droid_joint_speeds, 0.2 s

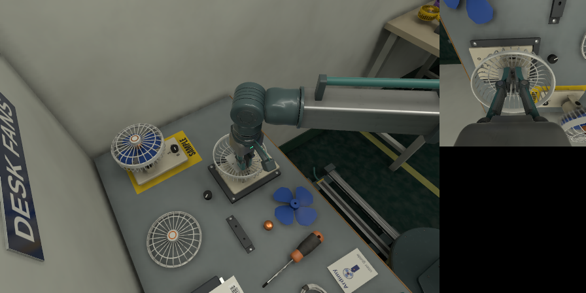R joints -48 86 214 210 0 -86 48, 635 659 906, 0 0 -100, 0 100 0, 7. Torso joints 708. Base. Camera 340 892 1518, 51 -27 -82, -52 -85 -4

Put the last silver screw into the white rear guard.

[0.00, 0.00, 0.000, 0.000, 0.00, -0.01, 0.00, 0.53, 0.000, 0.000, 0.000, 0.00]
